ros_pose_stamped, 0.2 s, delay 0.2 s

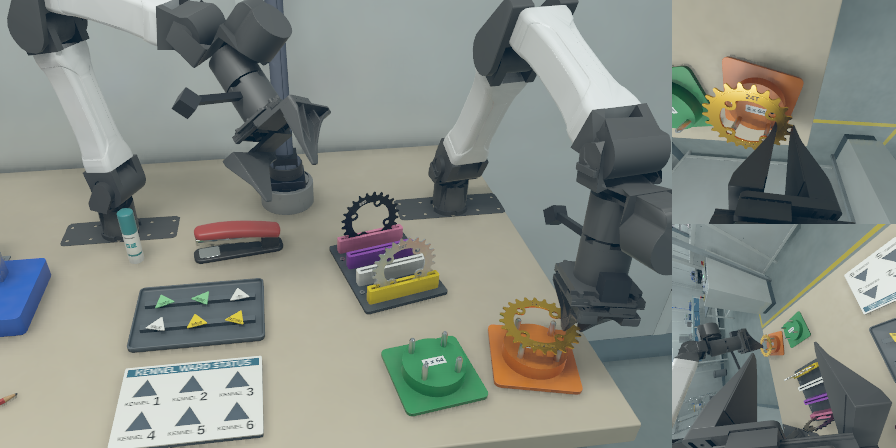R 336 -4 1049, 66 45 -60, -10 -74 -66, 75. L 446 349 866, 19 -6 -98, 18 98 -2, 18. Camera 961 -15 1408, -82 9 -57, 12 99 -1
right_pose: {position: {x: 0.3360, y: -0.0041, z: 1.0490}, orientation: {x: -0.879, y: 0.169, z: -0.314, w: 0.318}}
right_gripper: {position: 0.0750}
left_pose: {position: {x: 0.4462, y: 0.3495, z: 0.8663}, orientation: {x: 0.087, y: 0.991, z: -0.021, w: 0.096}}
left_gripper: {position: 0.0181}

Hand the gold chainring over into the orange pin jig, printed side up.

right_gripper: {position: 0.0748}
left_pose: {position: {x: 0.4492, y: 0.3483, z: 0.8665}, orientation: {x: 0.081, y: 0.992, z: -0.014, w: 0.095}}
left_gripper: {position: 0.0132}
